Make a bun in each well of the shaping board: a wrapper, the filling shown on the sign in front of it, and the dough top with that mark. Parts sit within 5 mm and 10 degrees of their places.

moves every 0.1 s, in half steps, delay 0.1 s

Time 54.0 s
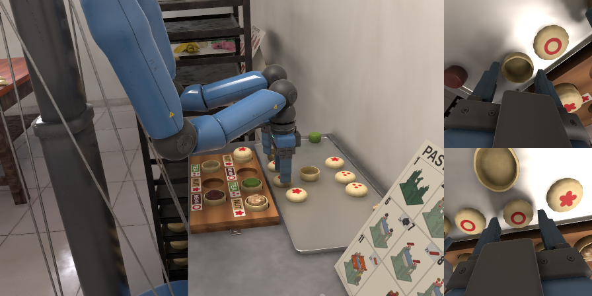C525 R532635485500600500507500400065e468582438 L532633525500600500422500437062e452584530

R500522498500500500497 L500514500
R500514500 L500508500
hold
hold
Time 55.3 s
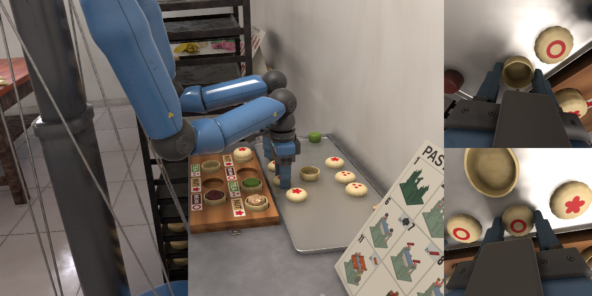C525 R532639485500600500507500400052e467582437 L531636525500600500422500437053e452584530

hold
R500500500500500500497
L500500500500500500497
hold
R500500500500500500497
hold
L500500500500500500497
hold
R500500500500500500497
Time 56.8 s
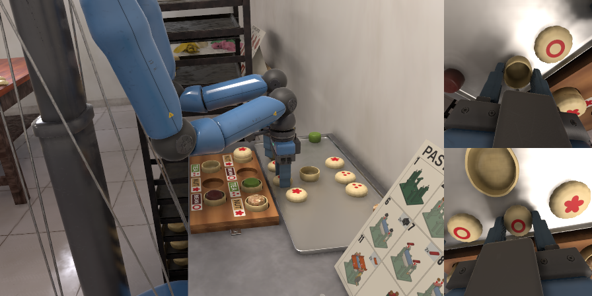C525 R532638485500600500507500400046e467582438 L531635525500600500422500437047e452584530

R465440481 L479450473
R439450466 L467448459
R419464453 L458450449
R408480447 L452462440
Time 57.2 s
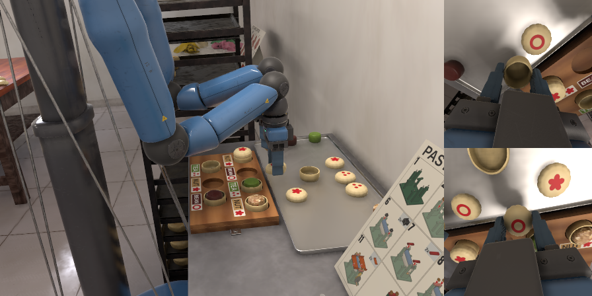C525 R525627481500600500507500400046e461583433 L527625520500600500422500437047e450584530

R404488447 L450478436
R402494445 L448490432500500500500
R406496447 L448502434
R414496451 L454518442
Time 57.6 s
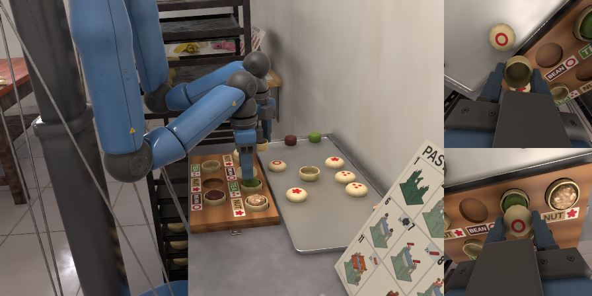C525 R504623469501600500508500400047e444585420 L516619506500600500422500437047e444585530

R423496458 L463530453
R441500468 L475532467
R461502479 L485524479
R480502489 L492512490
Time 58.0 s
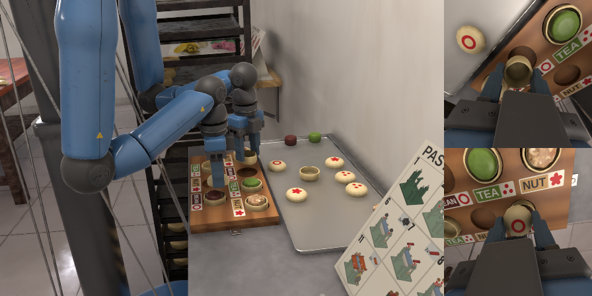C525 R487623460501600500508500400047e430582406 L508624496500600501422501437047e439585531

L498504498
R500500500
hold
R500502500 L500502500
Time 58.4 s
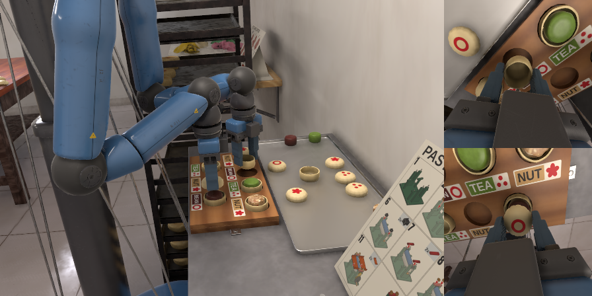C525 R484623459500600500507500400047e428581404 L507626494500600500422500437047e439585532

R502514500 L500514500
R504526500 L500528502
R502530500 L500530502
R500526500 L500526500
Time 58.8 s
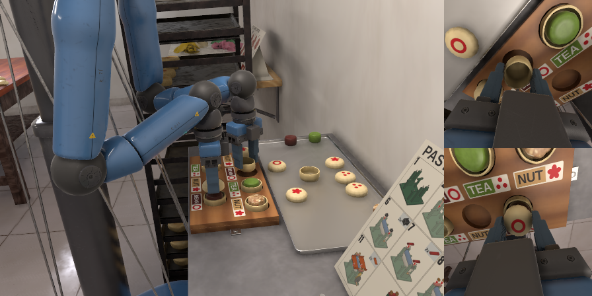C525 R485625459500600500507500400047e428581404 L507628494500600500422500437047e438585532

R500518500 L502518500
R500510500500500500519 L500512500500500500518
hold
hold
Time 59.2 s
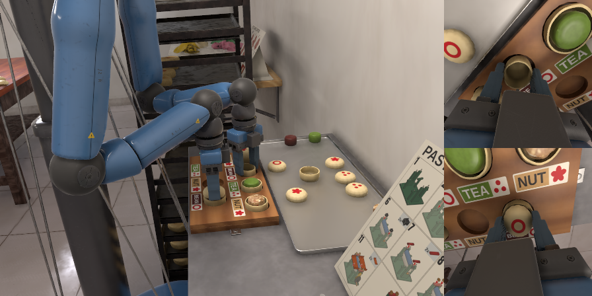C525 R485630459500600500507500400046e427581404 L507634495500600500422500437047e437585532

R500502500
hold
hold
R500496500 L500498500
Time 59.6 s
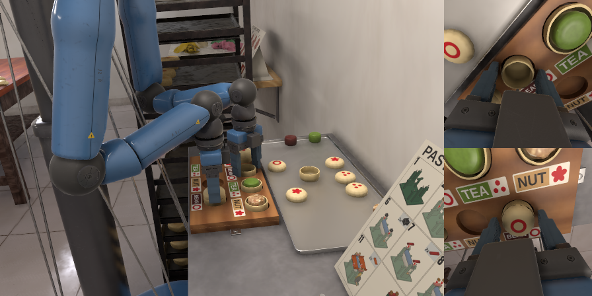C525 R485630459500600500507500400066e427581404 L507634495500600500422500437065e437585532

R500480500 L500484500
R504464502 L502468502500498500497
R526466513 L510454514500494500500
R549478524 L521452531500488500500
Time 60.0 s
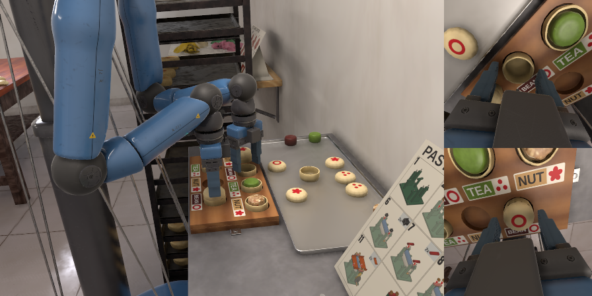C525 R486625459500600500508500400066e428581404 L507629495500600500423500436065e438585532

R571490534 L536468553500478500497
R585496541 L550488572500468500500
R589500543 L555498580500466500497
R589504541 L555500582502466500500
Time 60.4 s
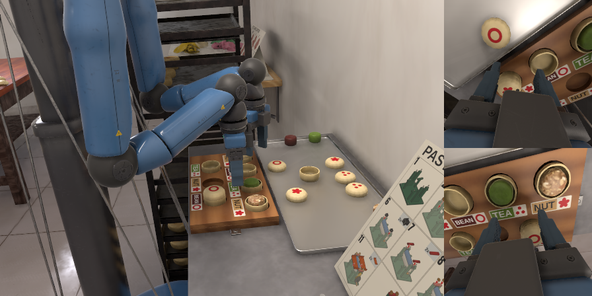C525 R502623467500600500507500400066e440584417 L516623508500600499437500423056e441585530

R589506541 L555500580502464500497
R587508541 L555504580502464500500
R587510541 L555510580502466500497
R587510541 L555514580500466500500
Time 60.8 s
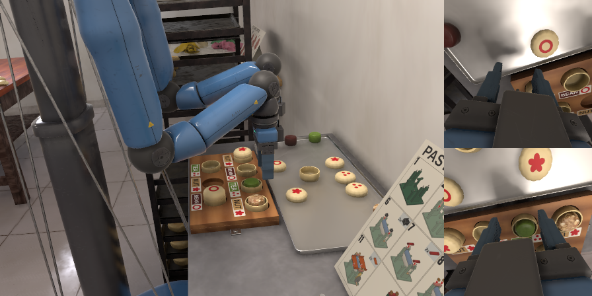C525 R522625476499600500507500400066e456584429 L529624525500600500459500409050e450584530

R587510541 L555516580500466500500
R587512543 L555516580502466498500
R579512539 L550514574502468498500
R569510532 L544514563502472500500
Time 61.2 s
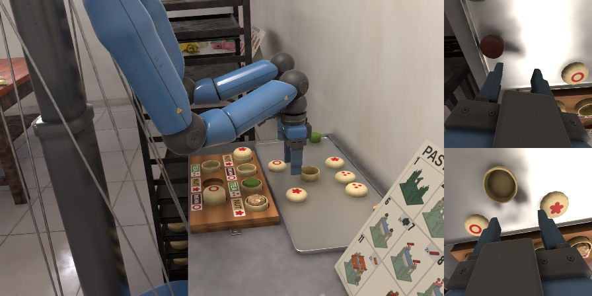C525 R541628485499600500507500400066e473580440 L541628543500600500484500401050e461583533

R551508524 L533512547500478500500
R534506515 L521508533500486498500
R516504509 L509502516502494498500
R504500502
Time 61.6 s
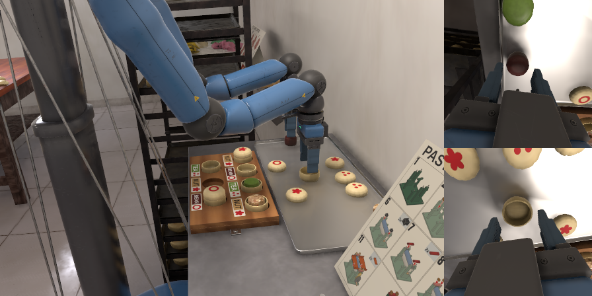C525 R551630489500600500507500400066e484575446 L547630552500600500498500400050e469580537

L500498498
L500500498500500500500
hold
R500502500500502500497 L500502500500500500497
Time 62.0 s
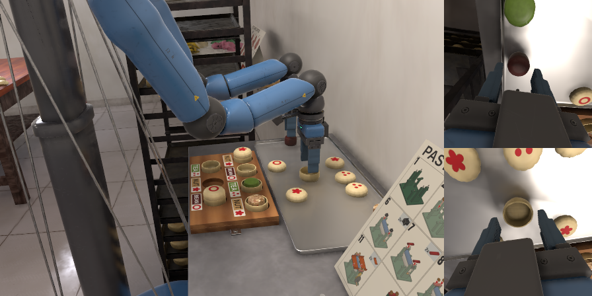C525 R551630489500600500507500400066e484574446 L547630552500600500499500400050e469580537

R500512500 L502508500
R500522500500500500500 L502516498
R500524498 L500518498
R500522498500500500497 L500516500500500500497
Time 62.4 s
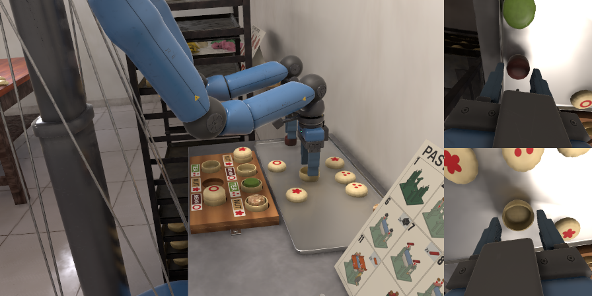C525 R551633490500600500507500400063e484574446 L548632552500600500499500400047e470580537

R500516500 L500512500
R500508500 L500506500
R500502500
hold
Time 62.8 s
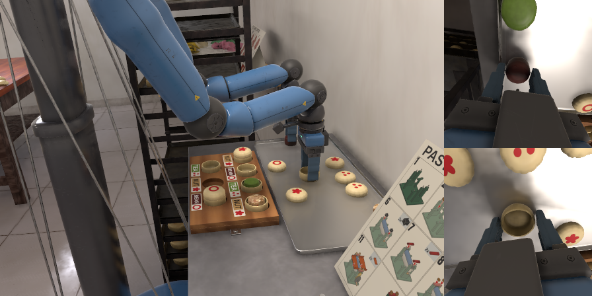C525 R552636489500600500507500400060e484574446 L548635552500600500499500400044e469580537

R500500500 L500500500
R500500500500500500497 L500500500500500500497
hold
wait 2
L500500500500500500497
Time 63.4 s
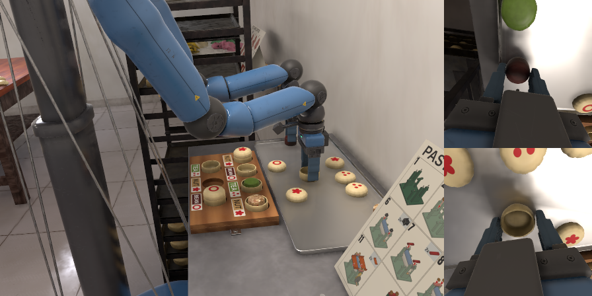C525 R552637489500600500507500400060e484574446 L548635552500600500499500400041e469580537

R500500500500500500497
hold
hold
R500496500500500500497 L500496500
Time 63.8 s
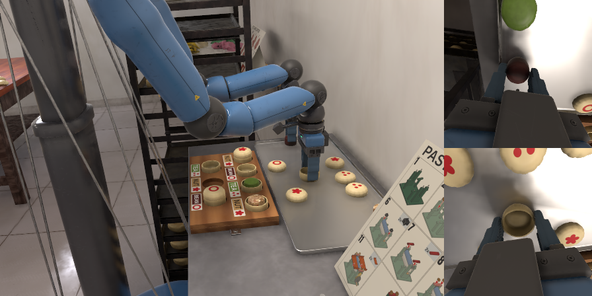C525 R552637489500600500507500400055e484574447 L548635552500600500499500400040e470580537

R500484500 L500484500500500500497
R494470500 L500470500
R468462497500500500497 L498464500
R436460492 L498466500
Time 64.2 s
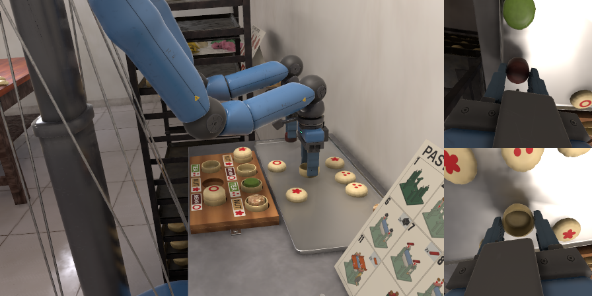C525 R551632489500600500507500400052e484574446 L548631552500600500499500400039e470580537

R412464487 L498466500
R400466487500500500497 L500464498
R392470487 L500470498
R390478486 L500480500
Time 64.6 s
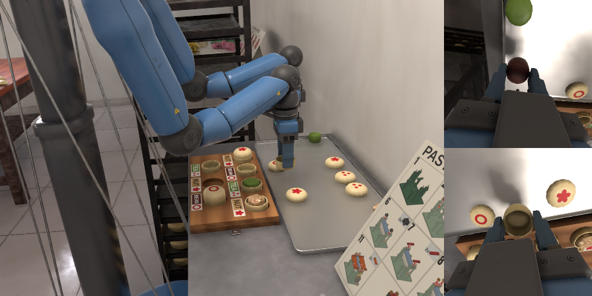C525 R531624487501600500507500400050e471580440 L548623552500600500499500400039e471580537

R390488486
R388496486500500502497 L500498500
R388502484
R390504484
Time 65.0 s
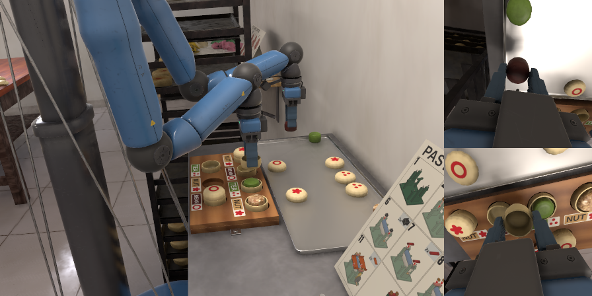C525 R507622484500600500507500400048e455584430 L548622552500600500499500400039e471579537

R398510487
R412518489
R434520492500500500497
R456516495
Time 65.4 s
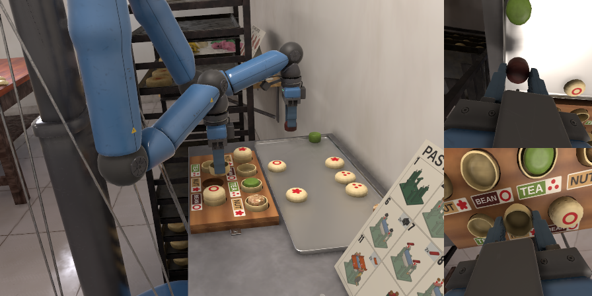C525 R487624481500600500507500400048e444585418 L548622552500600500499500400039e471579537

R478508497500500502500
hold
hold
R502516500
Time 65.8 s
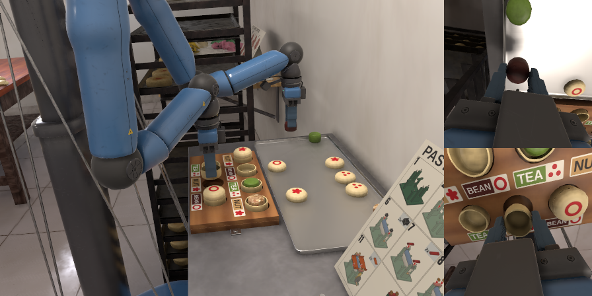C525 R483626481500600500507500400047e442584414 L548622552500600500499500400039e471579537

R502530500
R500532500
R500526500
R500518500
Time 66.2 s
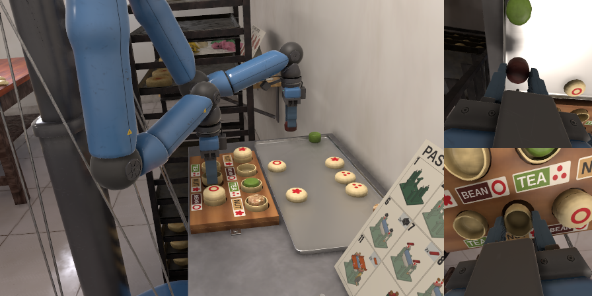C525 R483632481500600500507500400047e442584414 L548622552500600500499500400039e471579537

R500512500500500500519
hold
hold
hold
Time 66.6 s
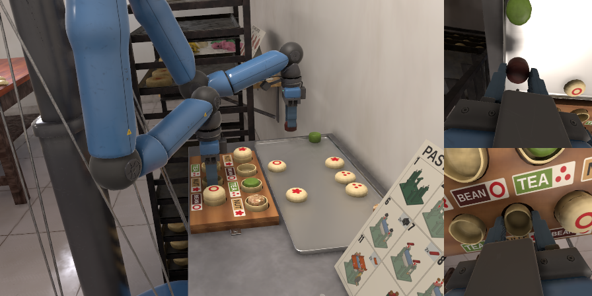C525 R483634481500600500507500400048e442584413 L548622552500600500499500400039e471579537

hold
hold
R500498500 L498498498
R500484500 L487494482
R502468498 L473492461
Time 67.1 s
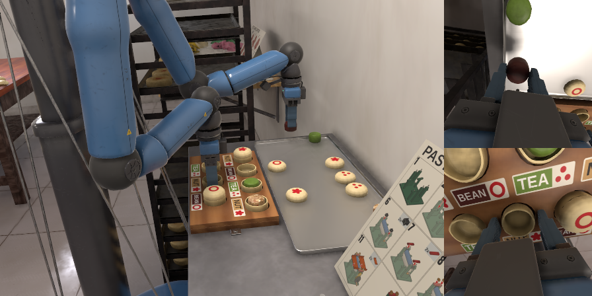C525 R483634481500600500507500400066e442584413 L548622552500600500499500400039e471579537

R514454494 L458490443
R532450491 L448490428
R559468484 L445492420
R581488479 L447494420
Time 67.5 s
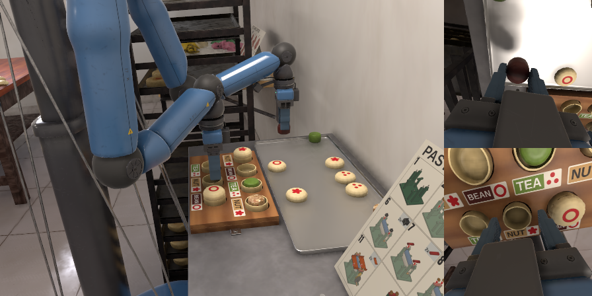C525 R486625480500600500507500400066e443585416 L539620540500600500499500400039e463582533

R591500475 L447496420
R593506475 L447498420
R593508473 L444500422
R593508473 L442502422
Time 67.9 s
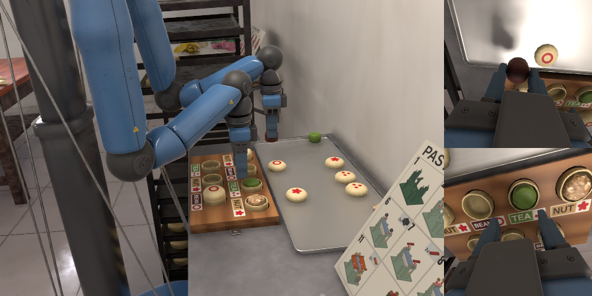C525 R505624475499600500507500400066e448585423 L527619523500600501499501400039e451584530

R591508475 L445502420
R591510475 L447502420
R585514477 L450506426
R573518480 L456512439
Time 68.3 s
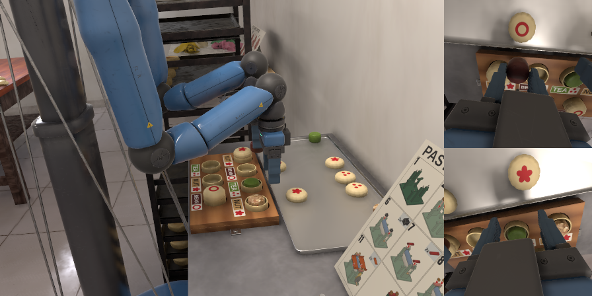C525 R525626469499600500507500400066e458584429 L515619505500600501499501400039e443585530

R552518486 L469514453
R532514491 L479514469
R516508497 L491508484
L496502496
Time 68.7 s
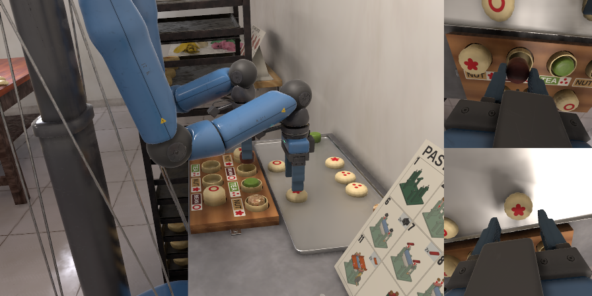C525 R538630465499600500507500400066e466583432 L507622495500600501499501400039e440585531

R500500500 L500500500
hold
R500502500500500500497 L500502500
R500518498 L500516500
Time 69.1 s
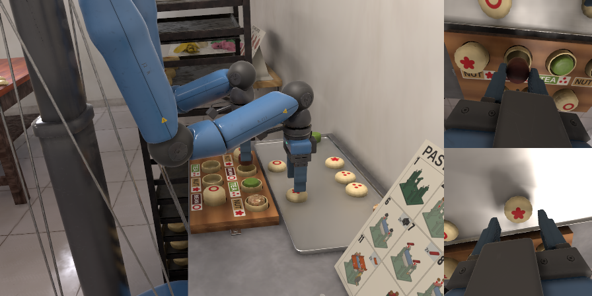C525 R538630465500600500507500400066e467583432 L507622494500600500499500400039e440585531

R500534498 L500530502
R500538498500500500497 L502532502
R502532500 L500528500
R500522500 L500520500
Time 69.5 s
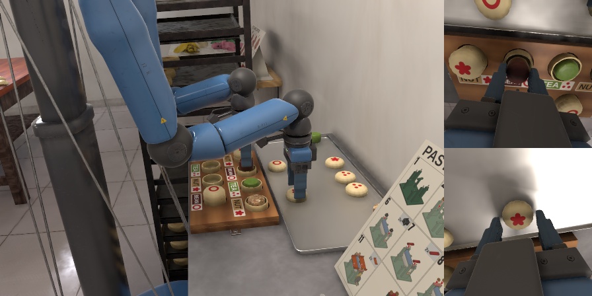C525 R538636465499600500507500400060e466583432 L507628495500600500499500400039e439585532

R500512500 L500512500
R500504500
L498500500
R498500500500500500497 L498500500500500500526
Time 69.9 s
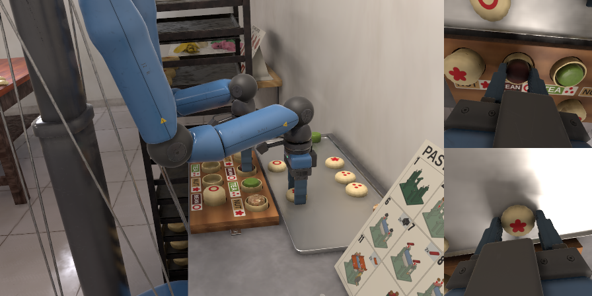C525 R538639465500600500507500400060e466583432 L507631495500600500499500400039e438585532

hold
hold
hold
R500500500500500500497
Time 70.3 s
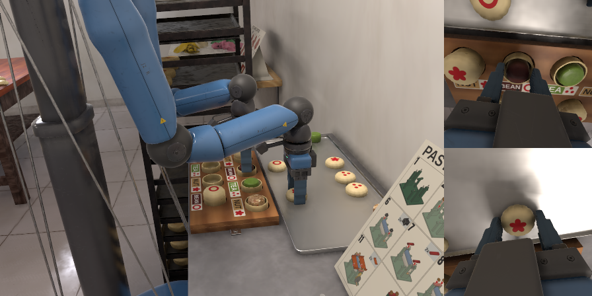C525 R538639465500600500507500400057e466583432 L507631495500600500499500400053e438585532

hold
R500496500 L500496500
R500484500500500500497 L500484500
R500470500 L504470502
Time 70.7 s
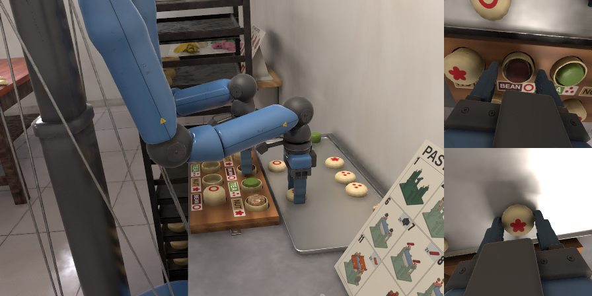C525 R538639465500600500507500400054e466583432 L507631495500600500499500400065e438585532

R500460500502494498500 L522466513
R500454500500490500497 L541472523
R500450500500486500500 L563482536
R502448500500486500500 L575496544500500500500
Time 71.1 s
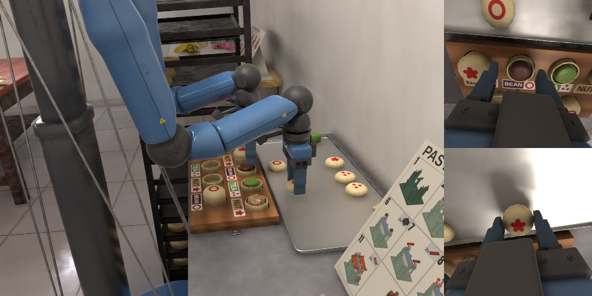C525 R538631465500600500511500401051e466583432 L512624497500600500499500400065e442585530

R500458500500488502497 L571516542
R500472500500492502500 L559530534
R500486500 L541530525
L525522517
